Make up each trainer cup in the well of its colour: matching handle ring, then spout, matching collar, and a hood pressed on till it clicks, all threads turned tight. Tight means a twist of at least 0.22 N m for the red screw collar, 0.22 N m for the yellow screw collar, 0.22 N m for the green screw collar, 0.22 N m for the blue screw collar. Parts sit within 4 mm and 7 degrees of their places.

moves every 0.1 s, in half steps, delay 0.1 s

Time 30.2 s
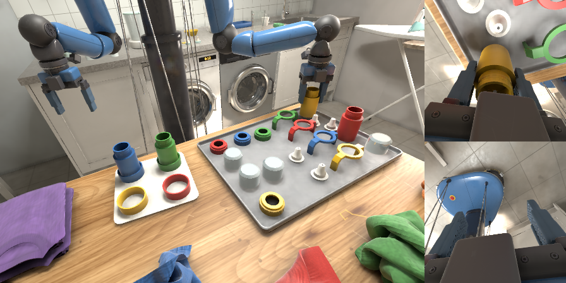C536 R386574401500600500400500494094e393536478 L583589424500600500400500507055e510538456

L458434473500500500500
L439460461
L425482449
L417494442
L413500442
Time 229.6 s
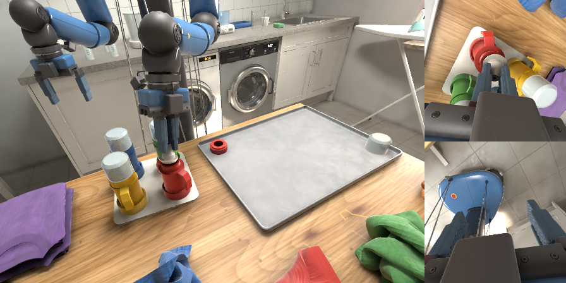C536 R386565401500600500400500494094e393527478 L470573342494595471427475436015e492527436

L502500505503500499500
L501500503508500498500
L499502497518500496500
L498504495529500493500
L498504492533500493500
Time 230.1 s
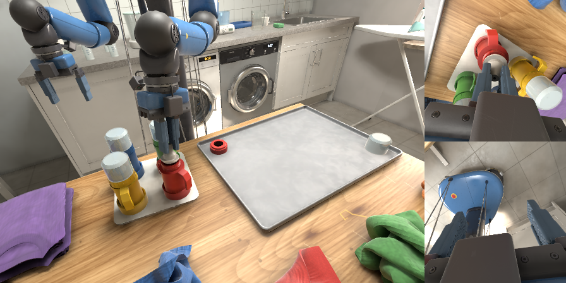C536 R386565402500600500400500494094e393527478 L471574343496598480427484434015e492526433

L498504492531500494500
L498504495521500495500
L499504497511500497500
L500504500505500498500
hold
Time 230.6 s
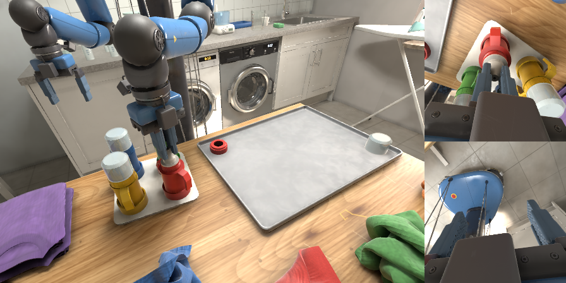C536 R386565401500600500400500494094e393527478 L470575341501600501426501433015e488519419

hold
hold
L500502500500500500517
hold
hold
hold
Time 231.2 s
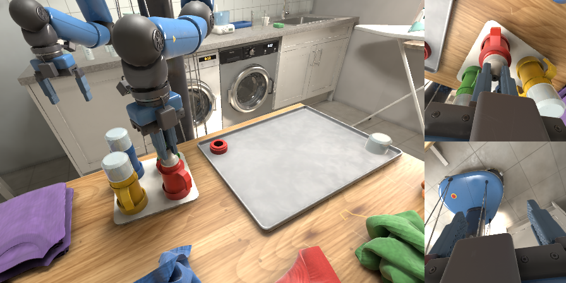C536 R386565402500600500400500494094e393527478 L470575341501600501426502433015e488519418

hold
hold
L500490500
L500474500499498502500
L503460506499496502534
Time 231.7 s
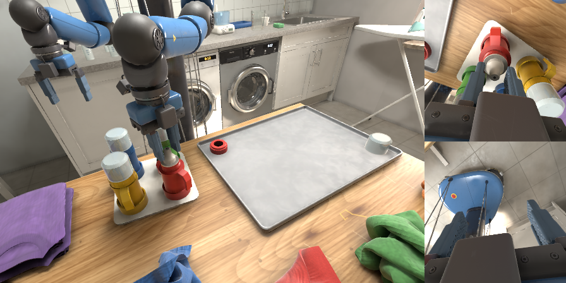C536 R386565401500600500400500494094e393527478 L470574341501600501426501433032e488519418

L509452514499492502500
L521462529500480500500
L535484550500466500500
L544510566500458500500
L547530570500454500500
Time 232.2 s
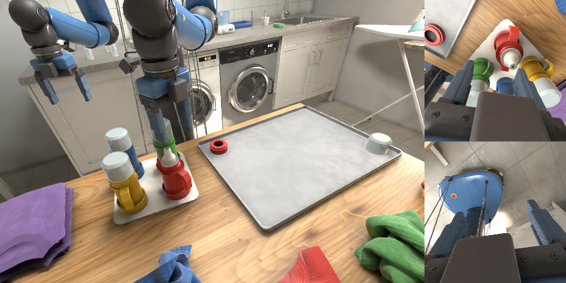C536 R386565401500600500400500494094e393527478 L475565347500600500438500422064e491522424

L547542570501452498500
L546552567503454499500
L545556565500456500500
L543556564500458500500
L540556565500458500500
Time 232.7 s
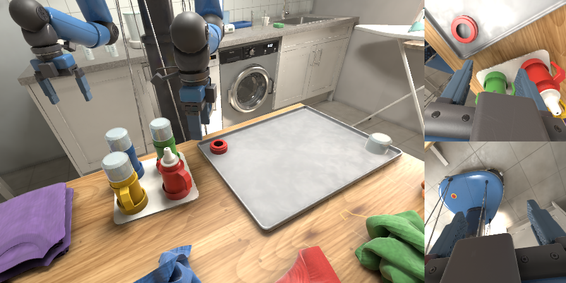C536 R386565401500600500400500494094e393527478 L489578368500600500481500402066e497529445

L541556563500458500500
L535548553500464500500
L525536538500476500500
L514522521501486498500
L505510507
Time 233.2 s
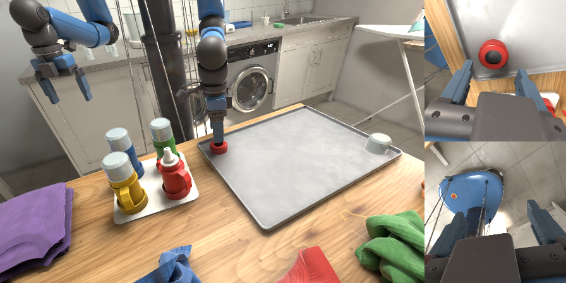C536 R386565402500600500400500494094e393527478 L498591382499600500513501401066e498530461

hold
hold
hold
L501526503
L501550503
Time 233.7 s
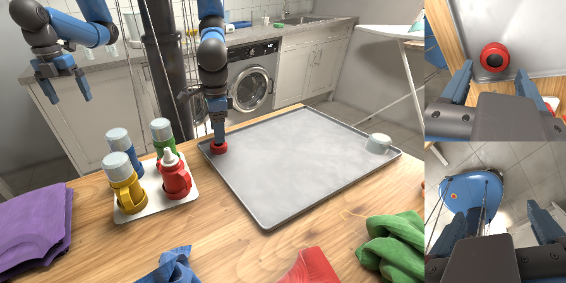C536 R386565401500600500400500494094e393527478 L498593382500600501514501401066e498530462

L502542501
L501520498497500501500
L500510500
L499506502500500500460
L500504500500500500460
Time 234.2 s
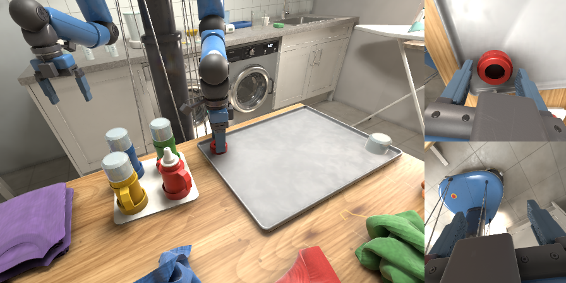C536 R386565401500600500400500494094e393527478 L498601383500600500514500401066e498530462

L500502500500500500460
hold
L500500500500500500460
L500500500500500500460
L500500500500500500490
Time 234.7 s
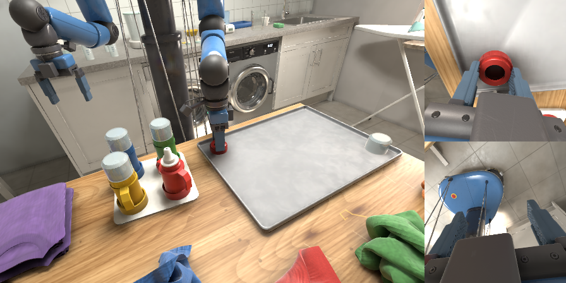C536 R386565402500600500400500494094e393527478 L498601383500600500514500401047e498530462

L500500500500500500490
L500500500500500500490
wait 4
L500482500
L499462497
L492442489500492500500
L483430477500484500500
L472430458500474500500
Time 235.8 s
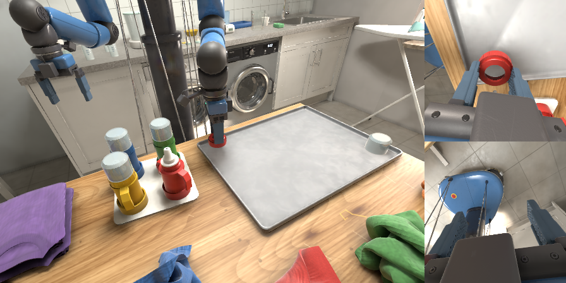C536 R386565402500600500400500494094e393527478 L497592381500600500519500402047e498530462

L462436444502464501500
L459440437502458501500
L459442437500458500500
L458440439500458500500
L456440438500458500500
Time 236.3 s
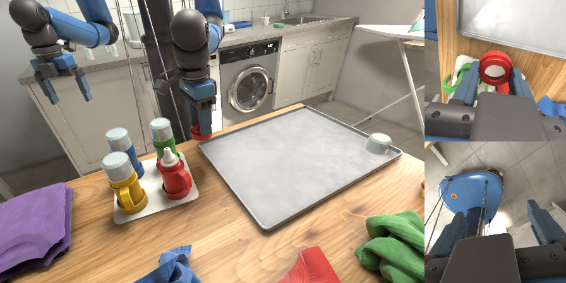C536 R386565401500600500400500494094e393527478 L487574365500600500552500415047e497529446

L457444436500458500500
L457450436500458500500
L457472436499456502500
L457496436499458502500
L466510448500466500500
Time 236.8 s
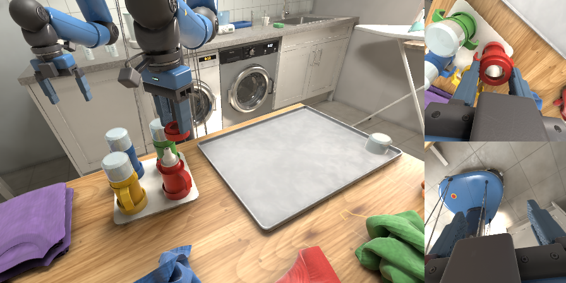C536 R386565401500600500400500494094e393527478 L474563347500600500582500443047e491523425

L477514467500476500500
L490510485497488501500
L497502496
hold
hold
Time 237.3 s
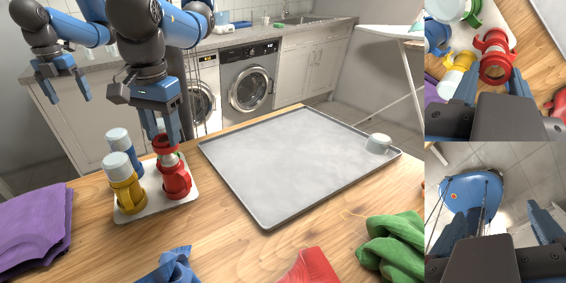C536 R386565401500600500400500494094e393527478 L470565341500600500590500456047e488519418

L500514500
L500528500
L500536500
L502536501
L502532501
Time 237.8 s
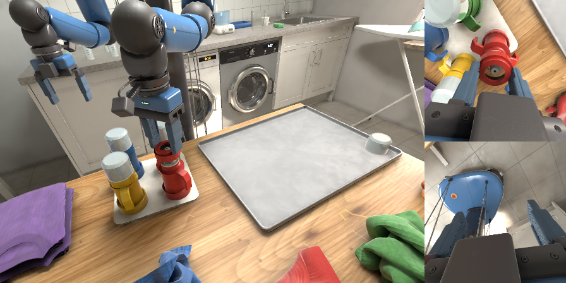C536 R386565401500600500400500494094e393527478 L470570341500600500590500456047e488519419

L500528500
L500522500
L500516500
L499514502
L499512502
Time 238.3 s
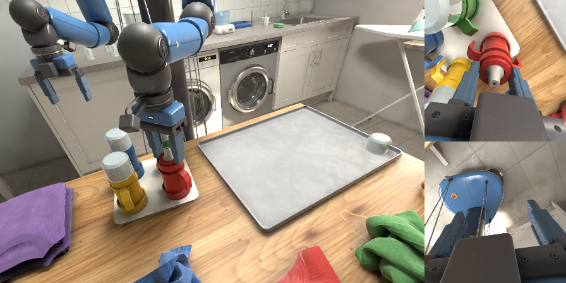C536 R386565401500600500400500494094e393527478 L470578341500600500590500456047e489519419

hold
L501512503
hold
hold
L501512503502548501500
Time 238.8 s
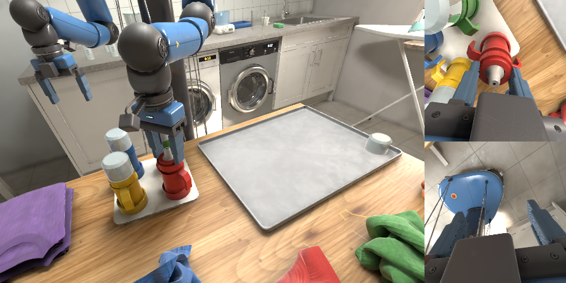C536 R386565402500600500400500494094e393527478 L470578341500600499590500456047e489519419

L501512503500598500500
L501512503501616498500
L501512503503618499500
L501512503503618499500
L501512503501618498500
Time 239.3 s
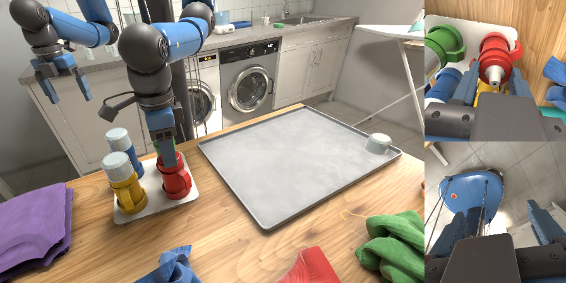C536 R386565402500600500400500494094e393527478 L470578341499600499519500402047e489519419

L501512503501618498500
L499512502500618500500
L499512502502618501500
L501512503502616501500
L501512503500618500500
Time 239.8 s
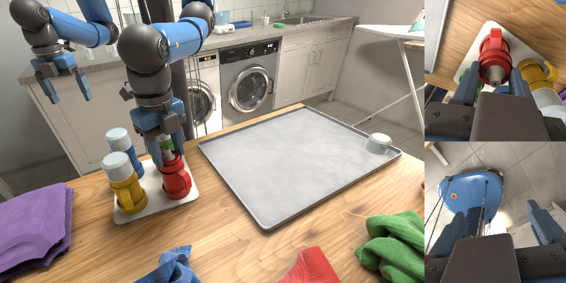C536 R386565402500600500400500494094e393527478 L470578341500600500420500440047e488519419

L501512503501618498500
L501512503501618498500
L501512503503618499500
L501512503503618499500
L501512503501618498500
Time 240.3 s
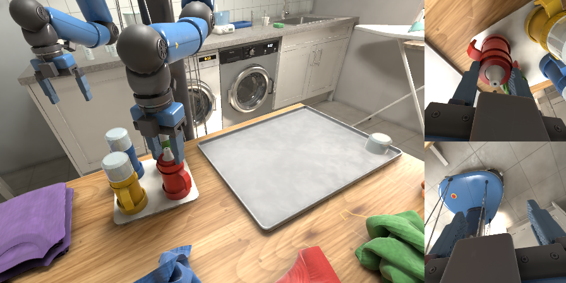C536 R386565402500600500400500494094e393527478 L470578341500600500411500545047e488519419

L501512503500618500500
L501512503501618498500
L501512503501618498500
L503512504500618500500
L503512504500618500500
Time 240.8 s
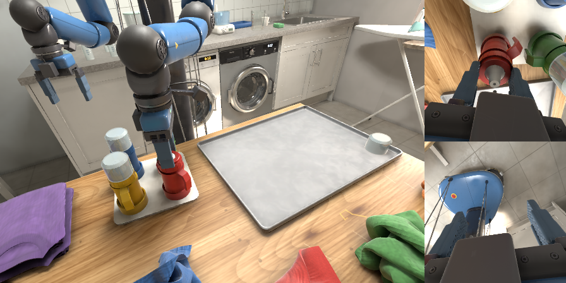C536 R386565402500600500400500494094e393527478 L470578341500600500502500600047e488519419

L501512503501618498500
L501512503501618498500
L501512503500618500500
L501512503500618500500
L501512503500608500500
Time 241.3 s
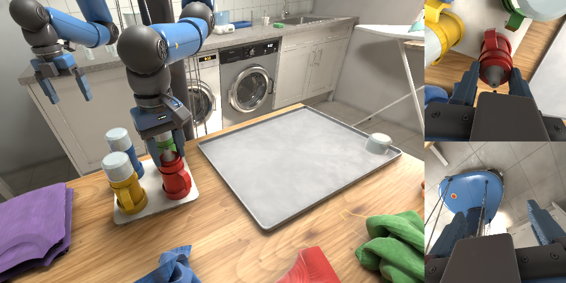C536 R386565402500600500400500494094e393527478 L470578341500600499591500542047e488519419

L502506501500568500500
L500500500502524501512
hold
hold
hold
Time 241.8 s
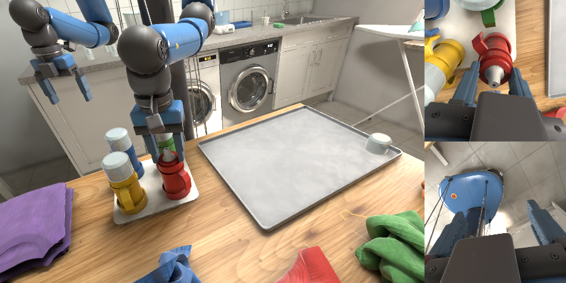C536 R386565401500600500400500494094e393527478 L470578341500600500600500503047e488519419

hold
hold
L500498500500492500500
L500498500500452500500
L500500500500408500500
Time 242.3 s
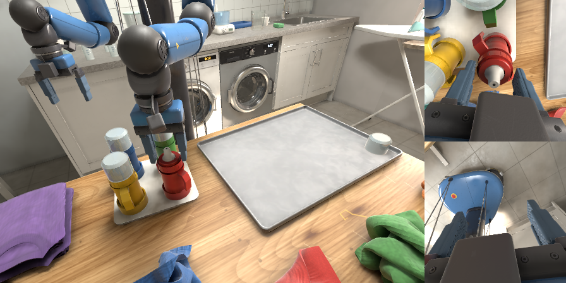C536 R386565401500600500400500494094e393527478 L470578341500600500599500510059e488519419

L500500500500388500500
L500500500500384500500
L500500500500384500500
L500500500500384500500
L500498500500384500500
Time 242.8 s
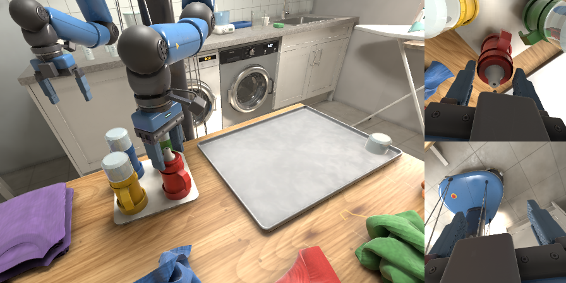C536 R386565401500600500400500494094e393527478 L470578341500600500539500592059e488519419

L500498500500384500500
L499500502500384500500
L499500502500384500500
L502500501500382500500
L500498500500384500500
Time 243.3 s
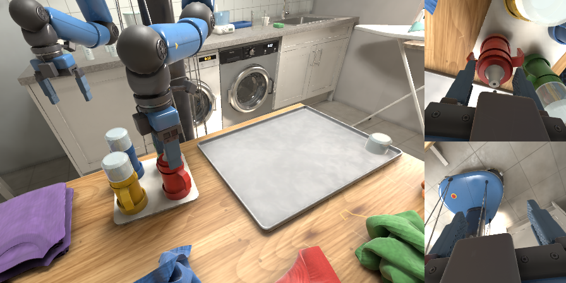C536 R386565401500600500400500494094e393527478 L470578341500600500434501575059e488519419

L500498500500384500500
L500500500499384502500
L500500500499384502500
L500500500500384500500
L500500500500384500500
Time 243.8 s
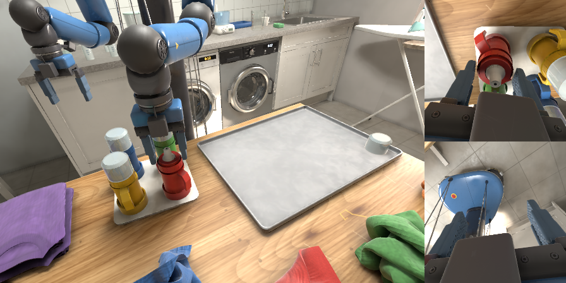C536 R386565401500600500400500494094e393527478 L470578341500600500404500474059e488519419

L500500500500384500500
L500500500500384500500
L500500500500384500500
L502500501499384502500
L502498501499384502500
